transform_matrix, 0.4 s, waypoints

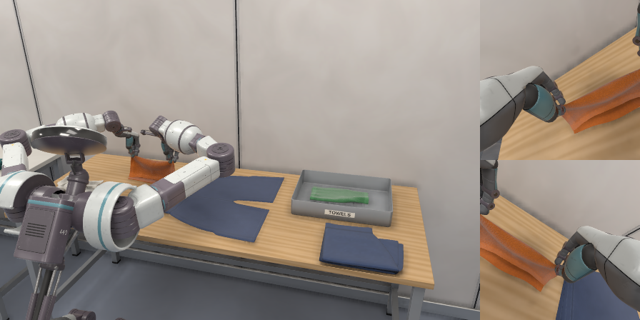R 863 -36 937, -1 0 -100, 100 -3 -1, 0, tips 22 51 151, 30 71 154, 6 69 153. L 886 200 938, 0 -1 -100, -100 3 0, 0, tips 23 -51 152, 30 -71 154, 6 -68 153. Base. Camera -971 -966 1799, 88 26 -40, 28 -96 -2
right matrix: 0.029 1.000 -0.008 0.863 1.000 -0.029 -0.001 -0.036 -0.002 -0.008 -1.000 0.937; gripper: 0.000; thumb: 0.022 0.051 0.151; index: 0.030 0.071 0.154; middle: 0.006 0.069 0.153
left matrix: -0.033 -0.999 0.000 0.886 -0.999 0.033 -0.012 0.200 0.012 0.000 -1.000 0.938; gripper: 0.000; thumb: 0.023 -0.051 0.152; index: 0.030 -0.071 0.154; middle: 0.006 -0.068 0.153
base: 0.000 0.000 0.000

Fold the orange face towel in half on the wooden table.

right matrix: 0.029 1.000 -0.007 0.852 1.000 -0.029 -0.002 -0.036 -0.002 -0.007 -1.000 0.945; thumb: 0.022 0.059 0.148; index: 0.030 0.065 0.151; middle: 0.006 0.068 0.152
left matrix: -0.033 -0.999 0.000 0.880 -0.999 0.033 -0.012 0.200 0.012 0.000 -1.000 0.945; thumb: 0.023 -0.060 0.149; index: 0.030 -0.063 0.151
